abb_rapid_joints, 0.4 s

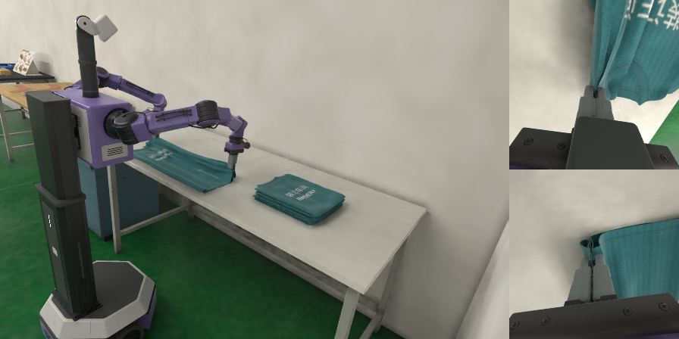R joints 114 43 46 78 -36 -90 -42, 556 -330 79, -14 0 -99, -99 -2 14, 7. L joints 116 40 44 85 -36 -86 -35, 541 279 78, -14 0 -99, -99 -2 14, 5. Torso joints 711. Base. Camera -569 -1343 696, 73 56 -38, 64 -77 9
T_ROB_R: MoveAbsJ [113.6,43.4,45.9,78.0,-36.4,-90.0,-42.4], vmax, fine, tool0;
T_ROB_R: g_MoveTo 6.5;
T_ROB_L: MoveAbsJ [116.2,39.9,44.0,84.6,-36.0,-85.8,-34.6], vmax, fine, tool0;
T_ROB_L: g_MoveTo 4.8;
Set_torso [711.4];
Set_base [0.0,0.0,0.0];

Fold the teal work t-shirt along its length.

T_ROB_R: MoveAbsJ [106.6,37.3,47.2,66.9,-34.6,-89.0,-47.3], vmax, fine, tool0;
T_ROB_R: g_MoveTo 6.2;
T_ROB_L: MoveAbsJ [109.5,35.0,45.2,74.6,-34.9,-84.6,-39.0], vmax, fine, tool0;
T_ROB_L: g_MoveTo 0.0;
